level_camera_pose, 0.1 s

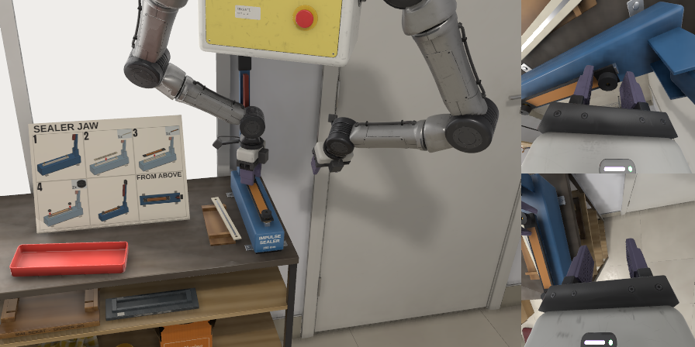R 204 807 1493, -14 81 57, 97 0 25, 53. L -4 876 1547, 0 100 0, 38 0 93, 44. Base. Camera 979, 1 49 87, 100 -3 0
R551702623486581557597500525053 L499719637500600500538500593044 B500500500

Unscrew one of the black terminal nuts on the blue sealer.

hold
